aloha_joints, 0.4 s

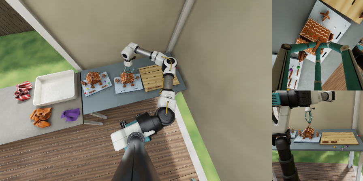R joints 86 41 -92 77 -92 85 48, 601 -199 227, 0 0 -100, -98 21 0, 1, tips 0 -10 199, 4 4 199, -4 4 199. Torso joints 525. Base. Camera 28 -32 1185, 33 -14 -93, -40 -92 0
[1.506, 0.711, -1.611, 1.337, -1.604, 1.482, 0.842, 0.01, 0.000, -0.010, 0.199, 0.004, 0.004, 0.199, -0.004, 0.004, 0.199, 0.525, 0.000, 0.000, 0.000]

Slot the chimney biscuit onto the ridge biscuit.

[1.483, 0.621, -1.612, 1.267, -1.620, 1.460, 0.872, 0.14, 0.000, 0.013, 0.190, -0.017, -0.014, 0.187, 0.018, -0.014, 0.187, 0.525, 0.000, 0.000, 0.000]
